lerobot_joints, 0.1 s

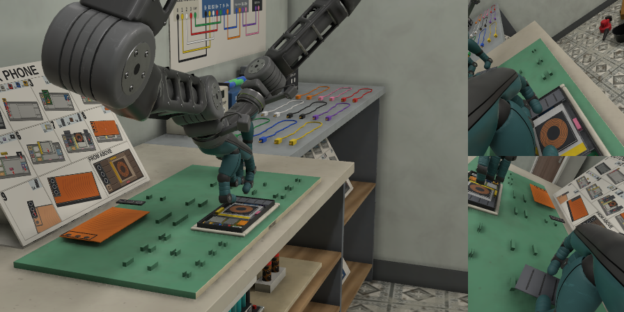R joints -16 70 -44 109 120 -22 -90, 232 -242 34, -5 23 -97, 40 90 19, 17, tips 16 24 107, 17 68 108, 6 45 65, -10 42 58. L joints 15 43 -87 119 29 -41 -13, 120 6 39, -7 -1 -100, 3 100 -1, 29, tips 16 -17 107, 17 -77 108, 6 -44 72, -10 -40 64. Torso joints 532. Base. Camera -337 1139 419, 37 -90 -24, -93 -38 -1
{"right_j1.pos": -15.6, "right_j2.pos": 70.0, "right_j3.pos": -43.5, "right_j4.pos": 109.0, "right_j5.pos": 120.2, "right_j6.pos": -21.6, "right_j7.pos": -90.2, "right_grip.pos": 18, "right_thumb_x.pos": 16.1, "right_thumb_y.pos": 24.0, "right_thumb_z.pos": 107.3, "right_index_x.pos": 17.1, "right_index_y.pos": 67.7, "right_index_z.pos": 108.2, "right_middle_x.pos": 6.4, "right_middle_y.pos": 44.8, "right_middle_z.pos": 64.6, "right_ring_x.pos": -10.3, "right_ring_y.pos": 42.2, "right_ring_z.pos": 57.7, "left_j1.pos": 14.9, "left_j2.pos": 42.9, "left_j3.pos": -87.3, "left_j4.pos": 119.2, "left_j5.pos": 28.9, "left_j6.pos": -40.8, "left_j7.pos": -12.6, "left_grip.pos": 30, "left_thumb_x.pos": 16.0, "left_thumb_y.pos": -16.7, "left_thumb_z.pos": 107.1, "left_index_x.pos": 16.5, "left_index_y.pos": -77.1, "left_index_z.pos": 107.9, "left_middle_x.pos": 6.3, "left_middle_y.pos": -43.6, "left_middle_z.pos": 71.8, "left_ring_x.pos": -10.0, "left_ring_y.pos": -40.2, "left_ring_z.pos": 64.2, "t1.pos": 532.4, "forward.pos": 0.0, "left.pos": 0.0, "turn_left.pos": 0.0}

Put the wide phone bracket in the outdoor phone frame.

{"right_j1.pos": -15.7, "right_j2.pos": 69.9, "right_j3.pos": -43.5, "right_j4.pos": 108.9, "right_j5.pos": 120.2, "right_j6.pos": -21.6, "right_j7.pos": -90.3, "right_grip.pos": 2, "right_thumb_x.pos": 15.6, "right_thumb_y.pos": 27.0, "right_thumb_z.pos": 105.9, "right_index_x.pos": 17.7, "right_index_y.pos": 62.6, "right_index_z.pos": 106.0, "right_middle_x.pos": 6.4, "right_middle_y.pos": 44.9, "right_middle_z.pos": 64.6, "right_ring_x.pos": -10.3, "right_ring_y.pos": 42.3, "right_ring_z.pos": 57.6, "left_j1.pos": 16.4, "left_j2.pos": 43.7, "left_j3.pos": -88.3, "left_j4.pos": 120.4, "left_j5.pos": 29.2, "left_j6.pos": -41.0, "left_j7.pos": -11.6, "left_grip.pos": 30, "left_thumb_x.pos": 15.9, "left_thumb_y.pos": -16.8, "left_thumb_z.pos": 107.0, "left_index_x.pos": 16.6, "left_index_y.pos": -77.2, "left_index_z.pos": 107.9, "left_middle_x.pos": 6.3, "left_middle_y.pos": -43.8, "left_middle_z.pos": 72.9, "left_ring_x.pos": -10.0, "left_ring_y.pos": -39.8, "left_ring_z.pos": 65.6, "t1.pos": 533.4, "forward.pos": 0.0, "left.pos": 0.0, "turn_left.pos": 0.0}
